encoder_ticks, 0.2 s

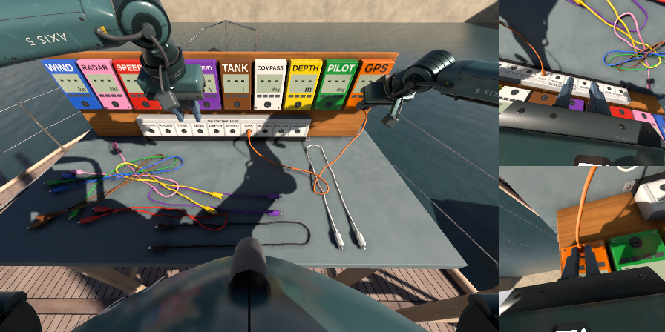R joints 110 56 -115 85 -104 45 -143, 650 -367 159, 69 -1 -72, 0 100 -1, 12. L joints 113 39 -97 104 -89 84 -115, 501 146 211, 35 0 -94, 0 100 0, 31. Torso joints 361. Base. Head 0 46. Camera 108 0 440, 70 0 -72, 0 -100 0
3298,2685,736,3011,867,2558,426,12,3330,2491,948,3231,1031,3009,740,31,361,0,0,2048,2048,2570

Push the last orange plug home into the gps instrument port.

3290,2676,740,2994,865,2539,427,0,3328,2489,947,3226,1031,3008,737,31,361,0,0,2048,2047,2570
